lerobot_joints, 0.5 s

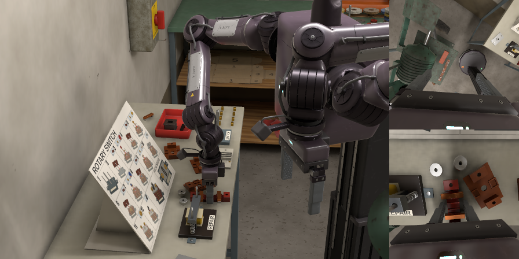R joints 71 61 -124 119 -46 -31 -24, 269 -245 14, 0 0 -100, -31 -95 0, 44. L joints 28 139 -9 131 -76 48 121, 286 386 446, 0 0 -100, 0 -100 0, 110. Torso joints 880. Base. Camera 713 1215 1068, -23 -85 -47, -96 27 -2
{"right_j1.pos": 70.9, "right_j2.pos": 60.9, "right_j3.pos": -123.9, "right_j4.pos": 118.6, "right_j5.pos": -46.2, "right_j6.pos": -30.7, "right_j7.pos": -23.7, "right_grip.pos": 40, "left_j1.pos": 27.8, "left_j2.pos": 138.9, "left_j3.pos": -9.3, "left_j4.pos": 131.3, "left_j5.pos": -75.6, "left_j6.pos": 48.0, "left_j7.pos": 121.1, "left_grip.pos": 100, "t1.pos": 880.1, "forward.pos": 0.0, "left.pos": 0.0, "turn_left.pos": 0.0}

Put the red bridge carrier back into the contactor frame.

{"right_j1.pos": 70.9, "right_j2.pos": 60.7, "right_j3.pos": -123.8, "right_j4.pos": 118.5, "right_j5.pos": -46.4, "right_j6.pos": -30.6, "right_j7.pos": -23.5, "right_grip.pos": 21, "left_j1.pos": 27.8, "left_j2.pos": 138.9, "left_j3.pos": -9.3, "left_j4.pos": 131.3, "left_j5.pos": -75.6, "left_j6.pos": 48.0, "left_j7.pos": 121.1, "left_grip.pos": 100, "t1.pos": 880.1, "forward.pos": -0.1, "left.pos": -0.2, "turn_left.pos": 0.0}
